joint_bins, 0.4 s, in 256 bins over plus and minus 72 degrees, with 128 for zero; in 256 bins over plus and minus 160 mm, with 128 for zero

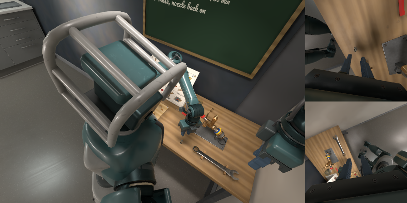R joints 142 37 -99 95 -47 109 -65, 358 -160 505, 1 0 -100, -80 -60 0, 28. L joints 99 40 -115 122 -94 70 -1, 358 140 120, -1 0 -100, 99 14 -1, 27. Torso joints 426. Base. Camera 53 -253 850, 15 66 -73, 99 -15 7

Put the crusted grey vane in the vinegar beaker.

128 128 128 128 128 128 128 64 120 124 124 124 118 123 128 63 128 128 128 128
